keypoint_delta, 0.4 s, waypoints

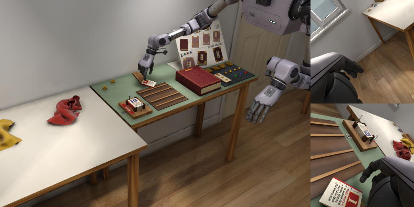R -13 980 1790, -4 100 7, -47 5 -88, 43, tips 15 7 120, 24 86 121, 5 44 74, -11 40 66, -27 38 59. L 482 802 1155, 0 100 0, 81 0 58, 96, tips 15 12 123, 26 -105 124, 5 -106 125, -16 -106 122, -40 -102 103. Base. Camera 1039, 2 55 83, 100 -4 0

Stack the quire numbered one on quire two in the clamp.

R513541485499498510497501502t500500500i500500500m500500500r500500500l500500499 L500500500500500499500500499t500500500 B500500500
